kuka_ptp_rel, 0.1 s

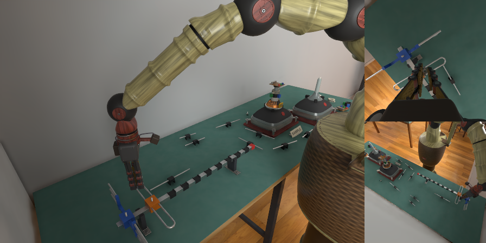R joints -58 50 23 55 0 51 -6, 437 639 915, 0 0 -100, 90 -44 0, 13. Torso joints 324. Base. Camera -126 794 1432, 75 -47 -47, -55 -83 -5

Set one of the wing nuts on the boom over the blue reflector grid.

PTP_REL {A1 -1.46, A2 1.96, A3 -1.07, A4 -2.03, A5 -0.01, A6 1.13, A7 1.46}
GRIP(9.1)
